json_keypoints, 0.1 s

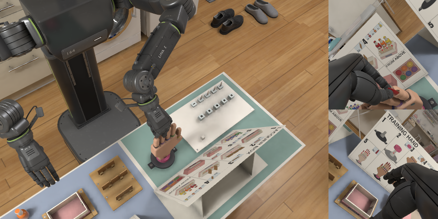R 480 -340 1045, 0 0 -100, 100 0 0, 81, tips 13 -10 103, 18 89 104, 3 90 105, -11 90 102, -24 88 86. L 588 -16 1034, 0 1 -100, -100 -6 0, 0, tips 13 -30 105, 14 -41 105, 5 -37 58, -9 -35 51, -18 -34 46. Base. Camera 921 -295 1880, -39 36 -85, 62 78 4
{"right": {"points": [479.8, -340.2, 1164.9, 429.2, -340.2, 1045.0, 529.8, -340.2, 1044.8], "thumb": [12.6, -10.4, 103.3], "index": [17.7, 89.0, 104.3], "middle": [3.3, 89.6, 105.3], "ring": [-10.5, 89.9, 102.2], "little": [-23.7, 87.8, 85.8]}, "left": {"points": [588.3, -18.0, 1154.3, 578.4, -17.1, 1034.3, 598.4, -15.9, 1034.3], "thumb": [12.5, -30.3, 104.9], "index": [14.3, -40.9, 104.7], "middle": [5.0, -36.8, 57.8], "ring": [-8.7, -34.6, 51.2], "little": [-18.4, -34.1, 46.3]}, "base": [0.0, 0.0, 0.000]}

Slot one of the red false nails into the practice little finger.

{"right": {"points": [480.2, -340.0, 1164.8, 429.5, -340.0, 1045.0, 530.1, -340.0, 1044.6]}, "left": {"points": [594.1, -18.3, 1149.5, 579.4, -17.3, 1030.0, 599.4, -16.1, 1029.2], "thumb": [12.7, -36.5, 103.6], "index": [14.3, -39.2, 103.8], "middle": [5.0, -36.7, 58.2], "ring": [-8.7, -34.7, 51.1], "little": [-18.1, -34.1, 46.3]}}
